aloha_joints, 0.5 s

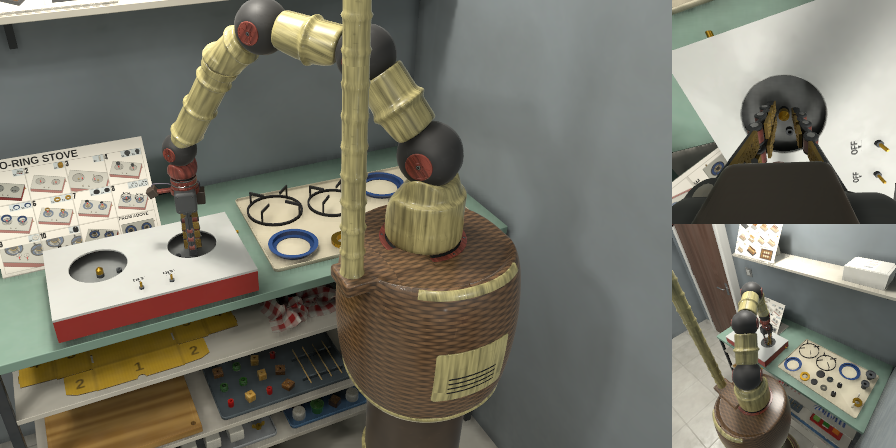R joints -39 39 35 74 1 32 141, 515 398 76, -1 0 -100, -98 22 1, 25. Torso joints 408. Base. Camera -943 639 1079, 76 -34 -55, -40 -92 1
[-0.684, 0.681, 0.609, 1.290, 0.011, 0.563, 2.469, 0.19, 0.408, 0.000, 0.000, 0.000]

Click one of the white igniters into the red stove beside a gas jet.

[-0.684, 0.627, 0.604, 1.323, -0.005, 0.587, 2.482, 0.15, 0.408, 0.000, 0.000, 0.000]
